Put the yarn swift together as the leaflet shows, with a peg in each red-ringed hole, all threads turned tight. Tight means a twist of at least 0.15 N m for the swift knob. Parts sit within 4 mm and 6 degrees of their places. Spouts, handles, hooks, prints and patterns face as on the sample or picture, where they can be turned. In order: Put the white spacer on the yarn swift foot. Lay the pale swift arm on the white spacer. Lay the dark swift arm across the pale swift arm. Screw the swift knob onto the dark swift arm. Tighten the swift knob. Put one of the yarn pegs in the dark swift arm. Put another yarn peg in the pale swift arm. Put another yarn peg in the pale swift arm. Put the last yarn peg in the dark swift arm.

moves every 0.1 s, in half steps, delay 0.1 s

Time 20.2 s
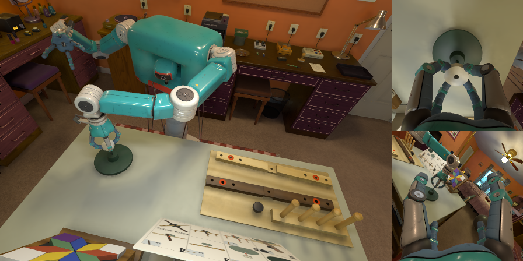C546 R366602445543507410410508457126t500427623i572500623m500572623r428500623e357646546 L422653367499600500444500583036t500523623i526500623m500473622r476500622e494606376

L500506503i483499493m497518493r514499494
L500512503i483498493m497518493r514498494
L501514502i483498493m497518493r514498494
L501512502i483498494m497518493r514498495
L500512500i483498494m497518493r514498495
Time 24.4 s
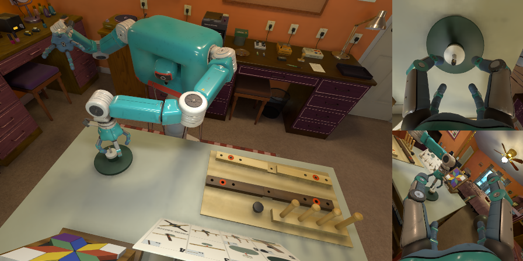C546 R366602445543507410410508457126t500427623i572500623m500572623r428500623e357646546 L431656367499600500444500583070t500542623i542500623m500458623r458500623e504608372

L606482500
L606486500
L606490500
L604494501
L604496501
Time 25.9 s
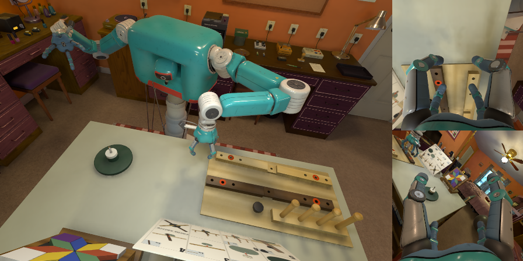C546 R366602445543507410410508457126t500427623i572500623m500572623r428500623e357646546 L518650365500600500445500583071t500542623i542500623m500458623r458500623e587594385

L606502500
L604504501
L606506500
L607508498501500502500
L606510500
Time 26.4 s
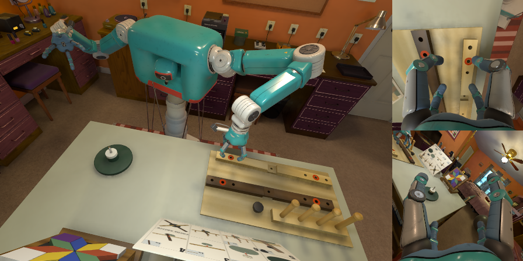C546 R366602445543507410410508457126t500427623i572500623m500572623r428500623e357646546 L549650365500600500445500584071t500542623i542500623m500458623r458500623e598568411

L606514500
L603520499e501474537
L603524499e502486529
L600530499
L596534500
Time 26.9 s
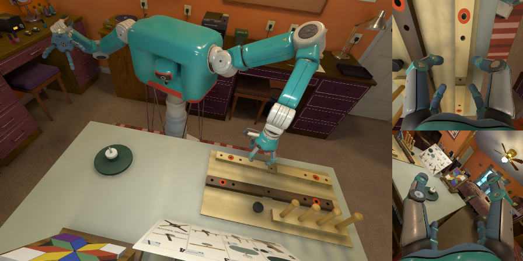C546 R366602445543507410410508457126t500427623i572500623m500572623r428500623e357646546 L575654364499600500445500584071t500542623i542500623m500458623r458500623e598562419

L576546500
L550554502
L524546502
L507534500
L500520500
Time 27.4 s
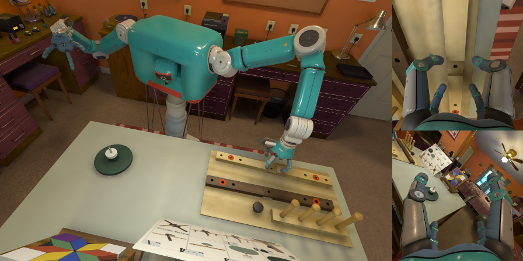C546 R366602445543507410410508457126t500427623i572500623m500572623r428500623e356646546 L593666364500600500445500584071t500542623i542500623m500458623r458500623e600566416

hold
hold
hold
hold
L499508496500502500500
L501516492
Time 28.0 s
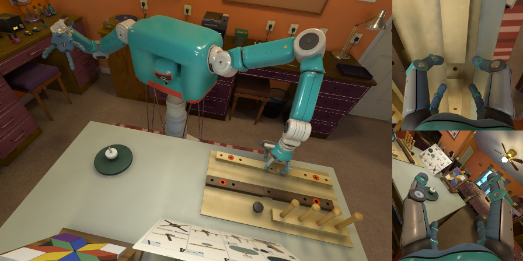C546 R366602445543507410410508457126t500427623i572500623m500572623r428500623e356646546 L592668363500600500446500584071t500542623i542500623m500458623r458500623e600566416

L501522494500502500500
L500522497
L500520500
L501518502
L501514502
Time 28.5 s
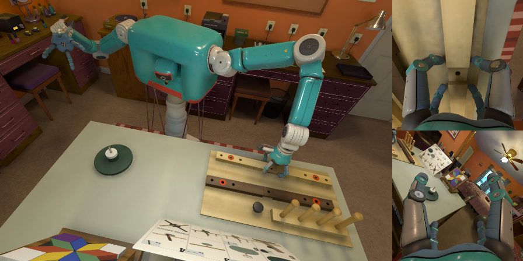C546 R366602445543507410410508457126t500427623i572500623m500572623r428500623e356646546 L592673362500600500447500585071t500542623i542500623m500458623r458500623e600570413

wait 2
Lt500496500i496500500m500504500r504500500
Lt500495500i495500500m500505500r505500500
Lt500495500i495500500
Lt500495500i495500500m500505500r505500500
Lt500495500i495500500m500505500r504500500
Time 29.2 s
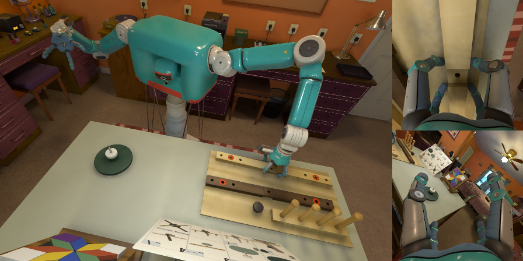C546 R366602445543507410410508457126t500427623i572500623m500572623r428500623e356646546 L592674362500600500447500585062t500538623i538500623m500462623r462500623e600570413

Lt500495500i495500500m500505500r504500500
Lt500499500i498500500m500505500r504500500
Lt500495499i493500499m500507499r506500499
Lt500485495i479500493m500520494r520500494
Lt500476490i467500485m500532486r532500486
Lt500475489i465500483m500534483r534500484
hold
Lm500533484
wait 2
L500486500
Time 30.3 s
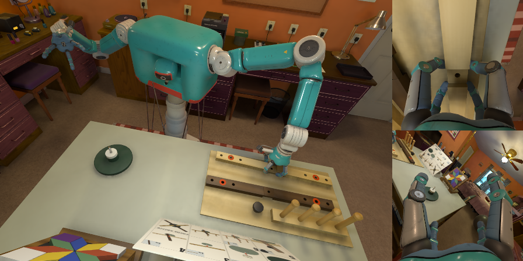C546 R366602445543507410410508457126t500427623i572500623m500572623r428500623e356646546 L592674362500600500447500585051t500532622i532500622m500468622r468500622e600570412

L496470501
L476458501
L453452501
L427462500
L406476502
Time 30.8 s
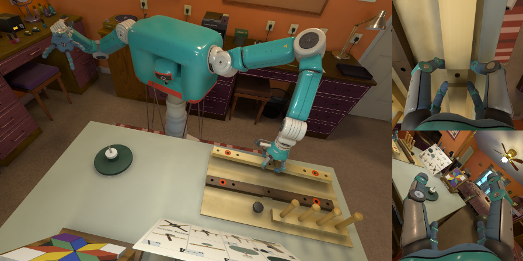C546 R366602445543507410410508457126t500427623i572500623m500572623r428500623e356646546 L585665362500600500447500585051t500532622i532500622m500468622r468500622e599566416

L396486502
L397488501
L396488502
L394488500500498500500
L397486501
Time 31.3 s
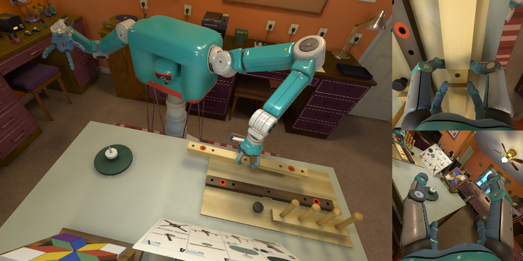C546 R366602445543507410410508457126t500427623i572500623m500572623r428500623e356646546 L557660363500600500447500585051t500532622i532500622m500468622r468500622e599570410

L397486501
L394486503498500501500
L396486502e465560431
L396486502
L396486502
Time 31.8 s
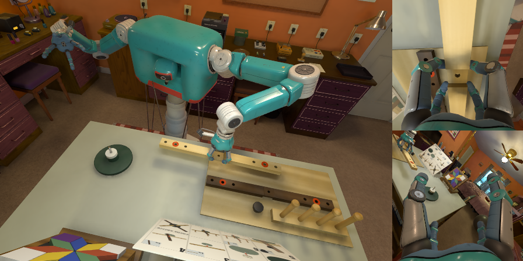C546 R366602445543507410410508457126t500427623i572500623m500572623r428500623e357646546 L526656364500600500446500584051t500532622i532500622m500468622r468500622e592590390

L396486502
L396484502
L397484503
L397486503498498501500
L396486502
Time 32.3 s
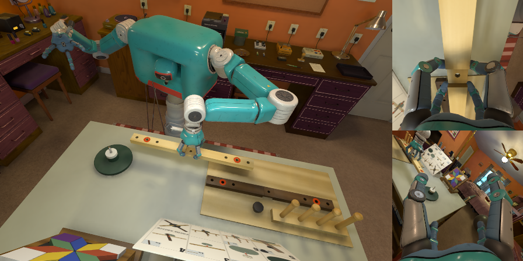C546 R366602445543507410410508457126t500427623i572500623m500572623r428500623e357646546 L500652365500600500446500584051t500532622i532500622m500468622r468500622e574601376

L396484502
L397484503500500500500
L397486503
L398486502
L397484503
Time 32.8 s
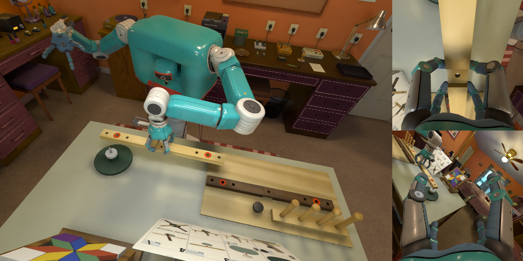C546 R366602445543507410410508457126t500427623i572500623m500572623r428500623e357646546 L471648365500600500445500583051t500532622i532500622m500468622r468500622e546606366

L397482503
L397482503
L397482503
L398484502498498501500
L398484502
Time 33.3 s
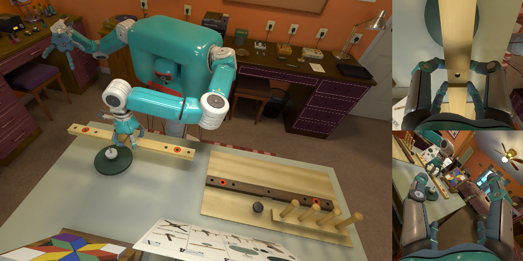C546 R366602445543507410410508457126t500427623i572500623m500572623r428500623e357646546 L443644366500600501445500583051t500532622i532500622m500468622r468500622e517604367

L400490504
L424512503
L454532502
L478536501
L494530502
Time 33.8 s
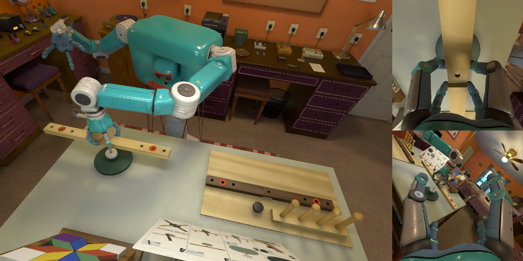C546 R366602445543507410410508457126t500427623i572500623m500572623r428500623e357646546 L422647367500600500444500583051t500532622i532500622m500468622r468500622e494601376

L501516502
hold
hold
hold
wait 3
L501502502
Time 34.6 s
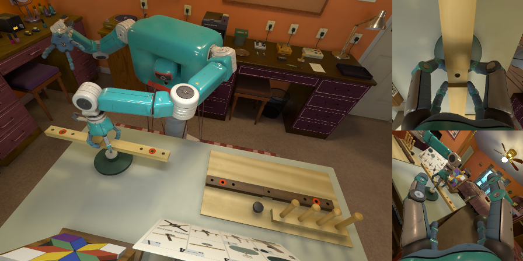C546 R366602445543507410410508457126t500427623i572500623m500572623r428500623e357646546 L422650367499600500444500583051t500532622i532500622m500468622r468500622e494604376

L501506502
L500510503
L500510503
L501510502
L501510502
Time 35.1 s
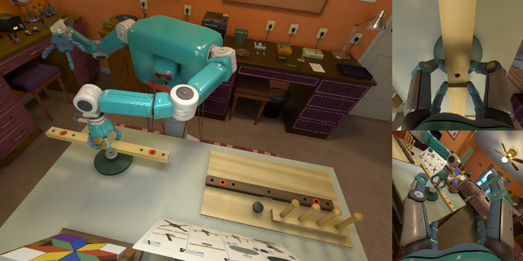C546 R366602445543507410410508457126t500427623i572500623m500572623r428500623e357646546 L422652367499600500444500583051t500532622i532500622m500468622r468500622e494604376

L501510502
L500510503
L500510503
L501510502
L501510502t500477491i467501484m501533484r533501484
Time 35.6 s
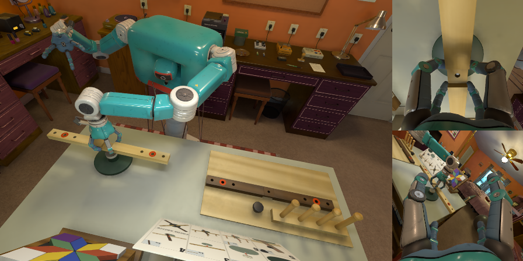C546 R366602445543507410410508457126t500427623i572500623m500572623r428500623e357646546 L422655367499600500444500583050t500532622i532500622m500468622r468500622e494606376

L501510502
L501510502
L501510502
L501510502
L501508502
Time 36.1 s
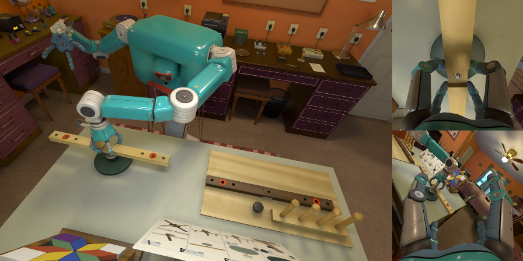C546 R366602445543507410410508457126t500427623i572500623m500572623r428500623e357646546 L422658367500600500444500583051t500532622i532500622m500468622r468500622e494608377

L501508502
L500510500
L500510500
L501510502
L501510502
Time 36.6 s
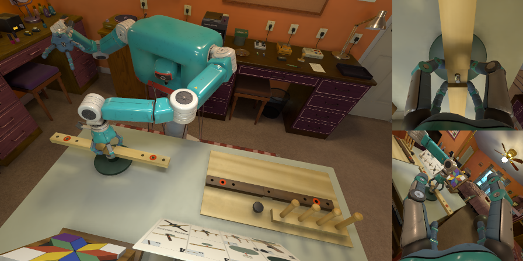C546 R366602445543507410410508457126t500427623i572500623m500572623r428500623e357646546 L422660367499600500444500583051t500532622i532500622m500468622r468500622e494609377

L501510502
L501508502
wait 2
L501502502t500483494i474501489m501526489r526501489
Lt500494499i491500498m500509498r509500498
Lt500501500i501500500m500499500r499500500
Lt500502500i502500500m500498500r498500500
Lt500503500i502500500m500498500r497500500
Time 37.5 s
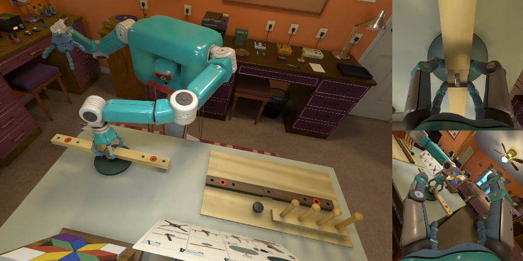C546 R366602445543507410410508457126t500427623i572500623m500572623r428500623e357646546 L422662367499600500444500583054t500534623i534500623m500466623r466500623e494610377

Lt500503500i503500500m500497500r497500500
Lt500503500
Lr498500500
L500498500t500503500i504500500m500496500r496500500
L500486500t500504500i505500500m500495500r495500500
L504470502t500504500
L526460498r497500500
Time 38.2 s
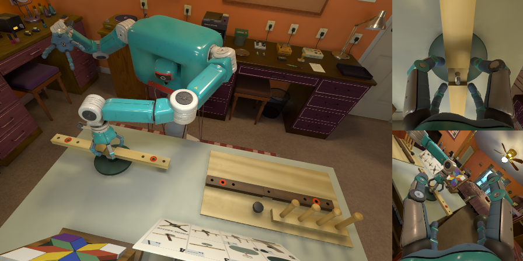C546 R366602445543507410410508457126t500427623i572500623m500572623r428500623e357646546 L422660367499600500444500583067t500540623i540500623m500460623r460500623e494609377

L553456490
L579464485
L598478483
L607488481
L607490481502498499500
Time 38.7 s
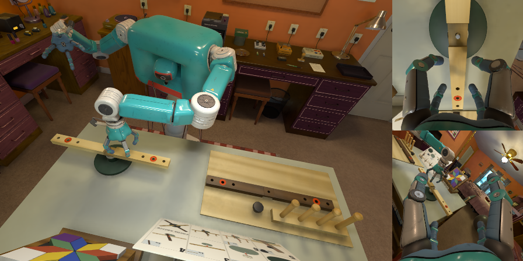C546 R366602445543507410410508457126t500427623i572500623m500572623r428500623e357646546 L444651363499600500444500583070t500542623i542500623m500458623r458500623e516605367

L608494480
L607496481
L607496481
L607498481
L607500481
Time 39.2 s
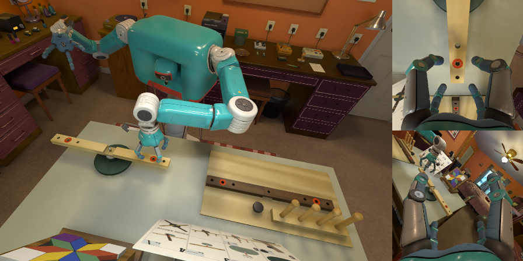C546 R366602445543507410410508457126t500427623i572500623m500572623r428500623e357646546 L473649357499600500444500583070t500542623i542500623m500458623r458500623e545604366

L607502481
L607502481
L608502480
L608500480
L607502481502498499500
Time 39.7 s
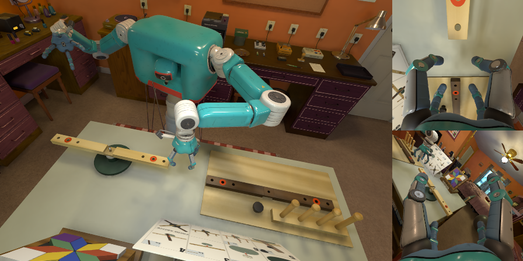C546 R366602445543507410410508457126t500427623i572500623m500572623r428500623e357646546 L499649351500600500444500583070t500542623i542500623m500458623r458500623e566601372

L607502481
L607502481
L607502481
L608502480
L607502481
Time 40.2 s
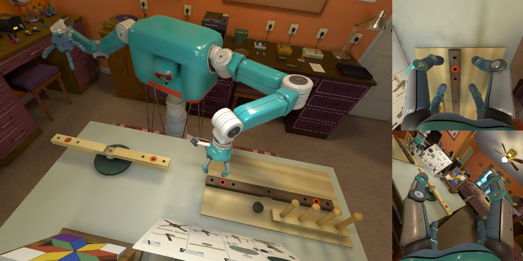C546 R366602445543507410410508457126t500427623i572500623m500572623r428500623e357646546 L532649345500600500443500582070t500542623i542500623m500458623r458500623e589590388

L605504480500498500500
L607506481
L607508481
L607510481
L607514481
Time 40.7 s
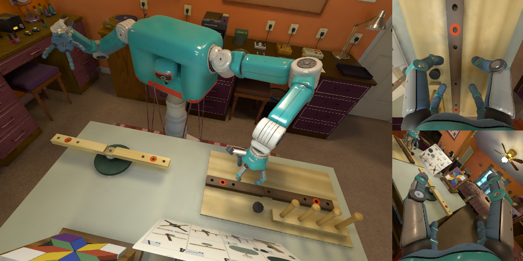C546 R366602445543507410410508457126t500427623i572500623m500572623r428500623e357646546 L558650340500600500442500582070t500542623i542500623m500458623r458500623e596583398

L607520481500500500500
L605524483
L602528482500500500500
L599534482
L577546486500500500500
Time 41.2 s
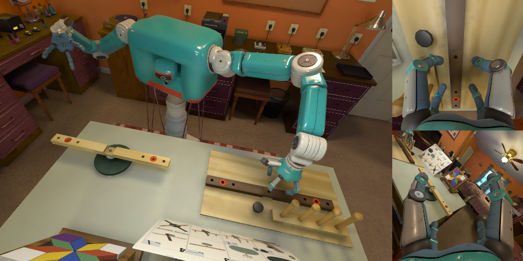C546 R366602445543507410410508457126t500427623i572500623m500572623r428500623e357646546 L587656334500600500442500581070t500542623i542500623m500458623r458500623e598581402

L554554491
L529548495
L509534498
L500520500
hold
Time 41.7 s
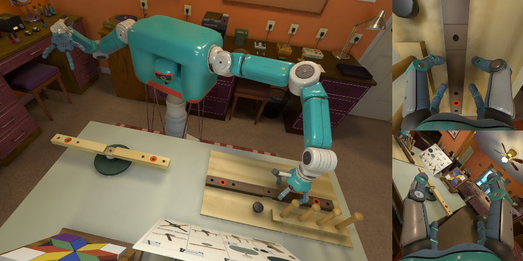C546 R366602445543507410410508457126t500427623i572500623m500572623r428500623e357646546 L597667332500600500442500582070t500542623i542500623m500458623r458500623e598587399

hold
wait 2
L499510498
L498520497
L498524497
L499522498500502500500
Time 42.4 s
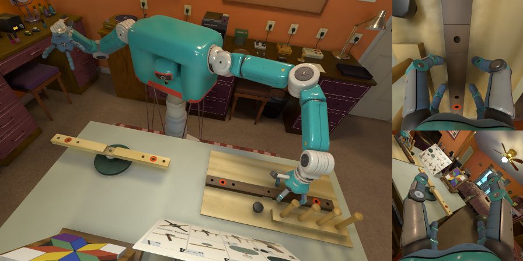C546 R366602445543507410410508457126t500427623i572500623m500572623r428500623e357646546 L596670331500600500442500582070t500542623i542500623m500458623r458500623e598589398

L500520500
L501518502
L501512502
hold
L500502500
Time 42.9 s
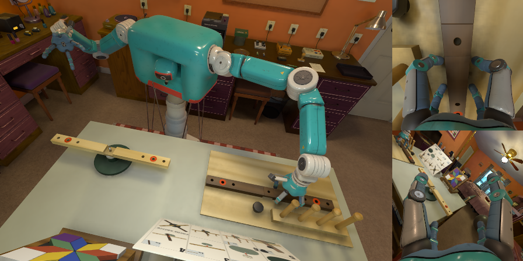C546 R366602445543507410410508457126t500427623i572500623m500572623r428500623e357646546 L596674331500600500443500582070t500542623i542500623m500458623r458500623e597592397

Lt500496501i496500501m500504501r504500501
Li495500500m500505500
Lt500495500i495500500m500505500r505500500
Lt500495500i495500500m500505500r505500500
Lt500495500i495500500m500505500r505500500
Lt500495500i495500500m500505500r505500500
Lt500501500i499500500m500501500r502500500
Lt500487496i482500495m500518495r518500495
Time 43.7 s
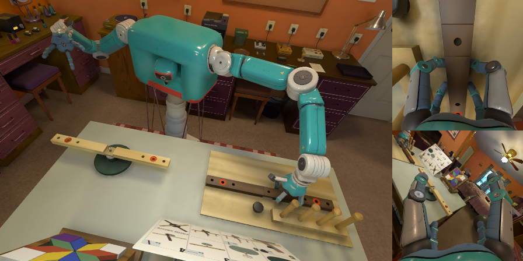C546 R366602445543507410410508457126t500427623i572500623m500572623r428500623e357646546 L596674331500600500443500582055t500534623i534500623m500466623r466500623e597592397

Lt500474489i465500484m500535484r535500484
Lt500466482i455500472m500544472r544500472
Lt500468483i457500473m500543473r543500473
Lr542500474
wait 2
L501486502
L497470500500498500500
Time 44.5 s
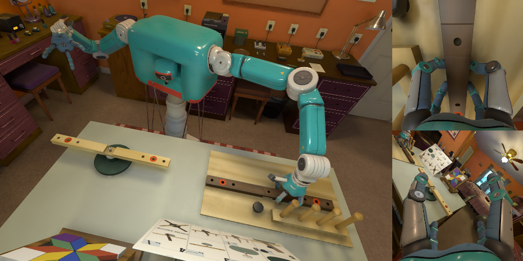C546 R366602445543507410410508457126t500427623i572500623m500572623r428500623e357646546 L596674331500600500443500582050t500531622i532500623m500468622r468500622e597592397

L476458498500494500500
L452454499500488500500
L425462497500482503500
L405476495500476503500
L396488496500474500500
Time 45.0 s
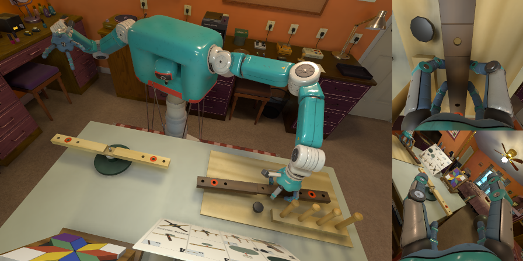C546 R366602445543507410410508457126t500427623i572500623m500572623r428500623e357646546 L584663331500600500434500575050t500531622i532500623m500468622r468500622e597587398

L396490499500474500500
L394488503500474503500
L394488506500474503500e479510473
L396488509500474503500e474508469
L395488510500474503500
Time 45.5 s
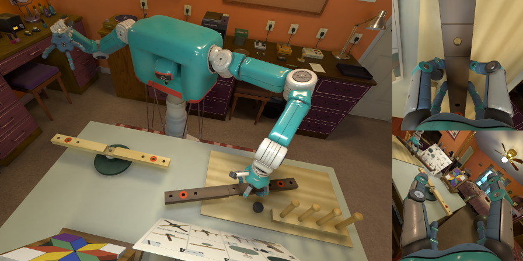C546 R366602445543507410410508457126t500427623i572500623m500572623r428500623e356646546 L552660332500600500417500555050t500531622i532500623m500468622r468500622e591591390

L397488513500474500500
L398488515500474500500
L397488516498474501500
L396486519498476501500
L397486521500476503500
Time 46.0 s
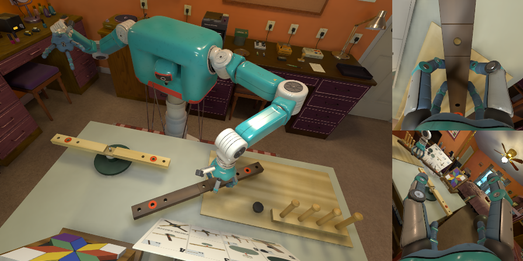C546 R366602445543507410410508457126t500427623i572500623m500572623r428500623e356646546 L527657335500600500407500536050t500531622i532500623m500468622r468500622e583596382

L397488523500474503500
L399488527498474501500
L399488529498474501500
L400486531498474501500
L401486535498474501500
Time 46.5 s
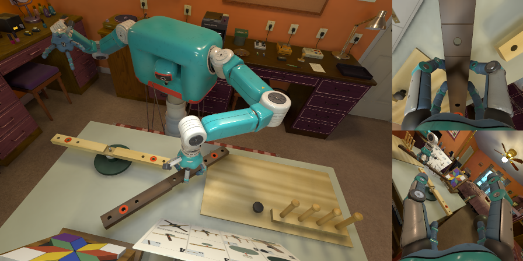C546 R366602445543507410410508457126t500427623i572500623m500572623r428500623e356646546 L496653344500600500400500510050t500531622i532500623m500468622r468500622e563602370

L402488537498476501500
L404488539498476501500
L403486541498474501500
L406486542498474501500
L407486543498474501500
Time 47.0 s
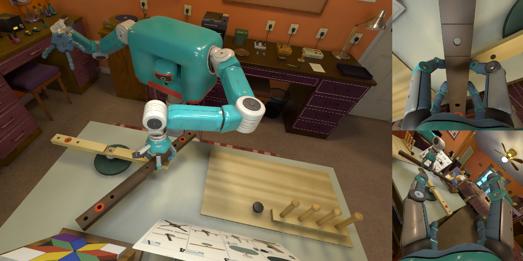C546 R366602445543507410410508457126t500427623i572500623m500572623r428500623e356646546 L472650353500600500401500488050t500531622i532500623m500468622r468500622e545604366

L407486546498474501500
L408486548497476502500
L409486552497476502500
L411484555498474501500
L414484556498474501500
